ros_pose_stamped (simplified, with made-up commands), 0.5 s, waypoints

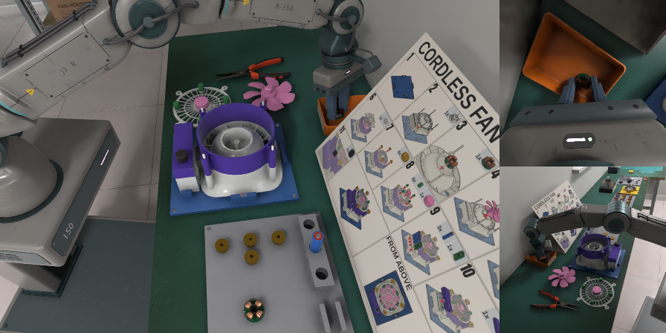R 726 259 13, 14 -13 -98, -69 -72 0, 30. Camera 605 -335 542, -10 61 -78, 99 10 -5
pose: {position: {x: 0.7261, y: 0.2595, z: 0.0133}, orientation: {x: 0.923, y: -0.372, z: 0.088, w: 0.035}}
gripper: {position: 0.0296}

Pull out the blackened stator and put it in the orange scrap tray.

pose: {position: {x: 0.7260, y: 0.2599, z: 0.0200}, orientation: {x: 0.924, y: -0.372, z: 0.085, w: 0.038}}
gripper: {position: 0.0396}
